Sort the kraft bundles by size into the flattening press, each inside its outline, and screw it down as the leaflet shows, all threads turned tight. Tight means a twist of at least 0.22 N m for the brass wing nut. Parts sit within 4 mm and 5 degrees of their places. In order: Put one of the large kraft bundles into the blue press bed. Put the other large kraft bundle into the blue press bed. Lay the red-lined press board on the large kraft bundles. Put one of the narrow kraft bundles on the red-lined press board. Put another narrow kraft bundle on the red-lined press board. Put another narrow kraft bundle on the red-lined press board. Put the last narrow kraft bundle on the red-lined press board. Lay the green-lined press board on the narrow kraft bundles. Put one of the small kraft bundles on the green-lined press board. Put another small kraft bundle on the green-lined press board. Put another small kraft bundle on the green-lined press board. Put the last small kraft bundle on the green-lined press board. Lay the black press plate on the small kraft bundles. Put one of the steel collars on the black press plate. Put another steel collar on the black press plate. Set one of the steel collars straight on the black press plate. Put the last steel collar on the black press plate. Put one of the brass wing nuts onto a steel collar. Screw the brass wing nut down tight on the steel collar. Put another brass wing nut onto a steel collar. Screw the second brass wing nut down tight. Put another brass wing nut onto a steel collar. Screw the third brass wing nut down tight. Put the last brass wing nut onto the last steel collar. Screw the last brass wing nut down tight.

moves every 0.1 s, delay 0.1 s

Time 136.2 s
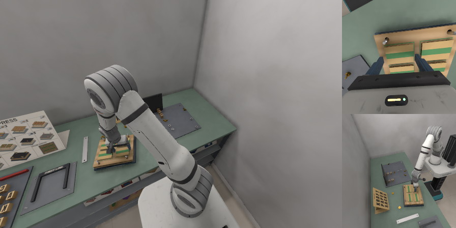C546 R422678344500600500401500485088e465543315

R521476534500519500460
R525476539500521500460
R526477541500521500464
R526478543500520499500
R526479543500520499500
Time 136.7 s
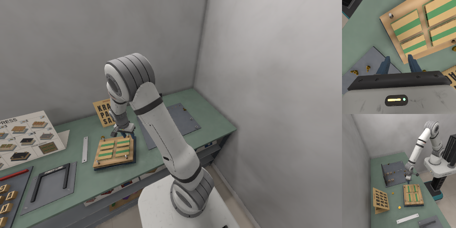C546 R433666362499600500402499519045e477538320

R526479544500520499500
R527480544501521500500
R527480544501521500500
R527480544500521500500
R527479544500520499500
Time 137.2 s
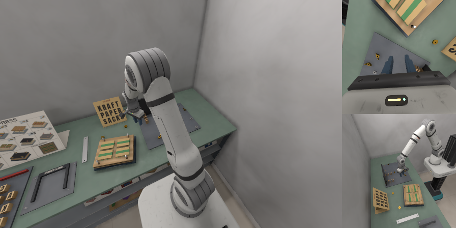C546 R446655384499600500415500553032e487536326

R527480544500520499500
R527480544501520499500
R527480543501521500500
R527480543500520500500
R525481541500519500500
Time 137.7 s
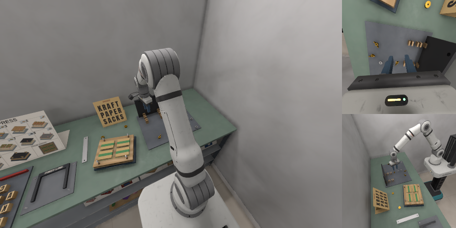C546 R462644409500600500442500581032e496539336

R520485533500515500500
R514490523501511500500
R507494511
R503498503500502499500
R500500500
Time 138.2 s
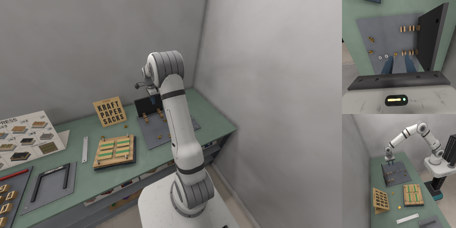C546 R468639419499600500456500590032e499542340

hold
hold
R495500509
R490501519
R484504532
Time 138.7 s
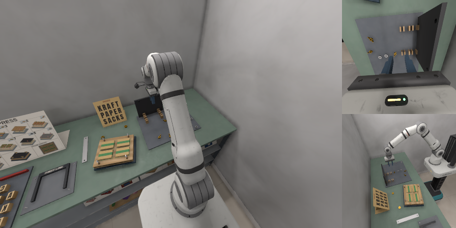C546 R467639422500600500456500590032e498543342

R481505539
R479505544
R479507544501501501500
R482513536
R487518526
